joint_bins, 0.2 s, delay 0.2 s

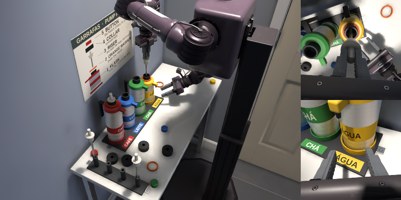R joints 30 45 -124 87 58 -14 57, 343 -143 83, 75 44 -49, 50 -87 0, 50. L joints 102 -11 -114 78 -66 17 157, 435 -112 328, 0 0 -100, -38 -92 0, 12. Torso joints 938. Base. Camera -156 964 1111, 35 -66 -67, -88 -47 0

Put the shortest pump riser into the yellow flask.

128 128 128 128 128 128 128 116 115 125 121 118 134 122 123 0 128 128 128 128
